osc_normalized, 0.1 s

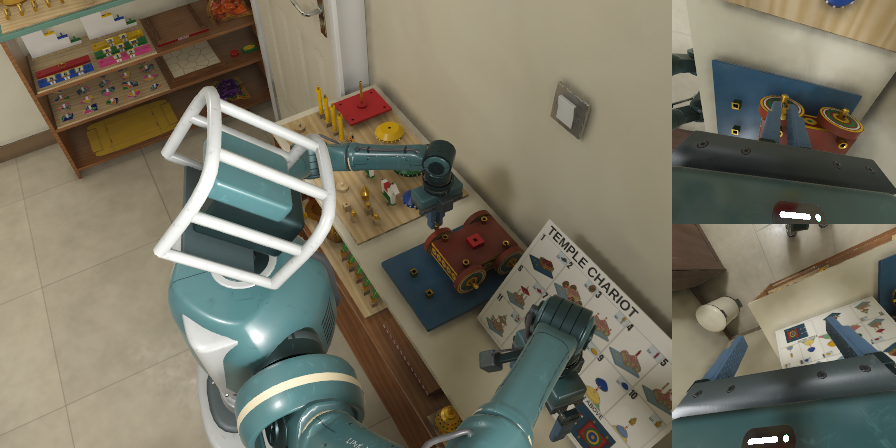R 392 -277 345, 0 0 -100, 0 100 0, 110. L 475 280 110, -1 0 -100, 99 16 -1, 10. Base. Camera 60 -592 1238, 13 64 -76, 95 -30 -9

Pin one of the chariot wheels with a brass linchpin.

[0.000, 0.000, 0.000, 0.000, 0.000, 0.000, -1.00, 0.000, 0.001, -0.014, 0.000, 0.000, 0.000, 0.99, 0.000, 0.000, 0.000]
